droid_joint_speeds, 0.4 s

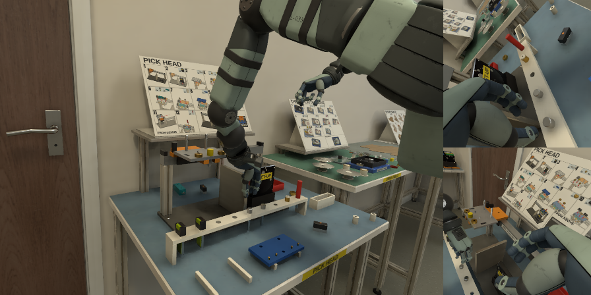R joints 155 34 8 107 -17 -35 -18, 482 -149 391, -28 50 -82, 87 50 0, 29, tips 12 18 105, 20 60 105, 5 61 105, -8 34 55. L joints 118 -1 -3 101 -39 -3 -66, 475 85 128, 0 0 -100, -30 95 0, 25, tips 13 -21 105, 20 -58 106, 5 -58 105, -9 -34 55. Torso joints 778. Base. Camera -27 565 401, 79 -58 -21, -58 -81 5

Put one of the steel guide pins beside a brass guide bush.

[0.00, 0.00, 0.00, 0.00, 0.00, 0.00, 0.00, 0.63, 0.000, 0.000, 0.000, 0.000, 0.000, 0.000, 0.000, 0.000, 0.000, 0.000, 0.000, 0.000, -0.20, -0.01, 0.01, -0.15, -0.01, 0.01, -0.08, 0.69, 0.000, 0.000, 0.000, 0.000, 0.000, 0.000, 0.000, 0.000, 0.000, 0.000, 0.000, 0.000, 0.000, 0.000, 0.000, 0.000]
